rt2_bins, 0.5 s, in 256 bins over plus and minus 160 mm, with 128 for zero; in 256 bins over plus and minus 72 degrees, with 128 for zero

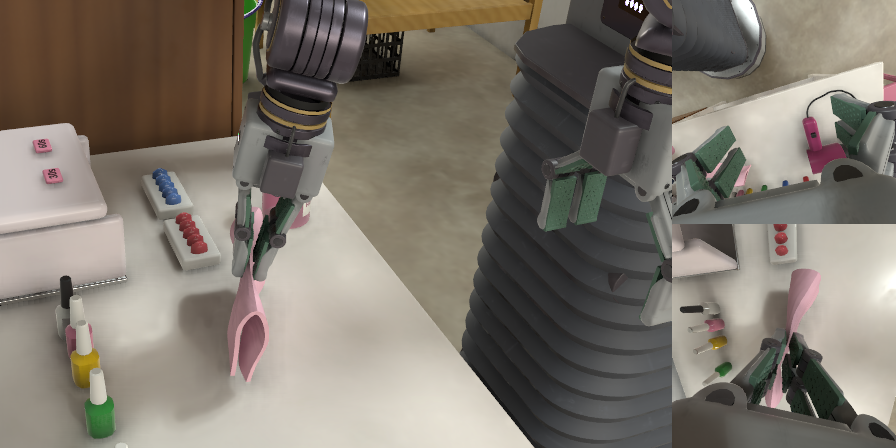R 614 53 104, 20 -7 -98, -92 34 -21, 8. L 428 332 235, 0 0 -100, 0 100 0, 112. Camera 871 748 618, -37 -75 -54, -91 40 7

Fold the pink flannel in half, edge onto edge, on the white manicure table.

0 172 118 129 123 116 128 236 128 128 128 128 128 128 0
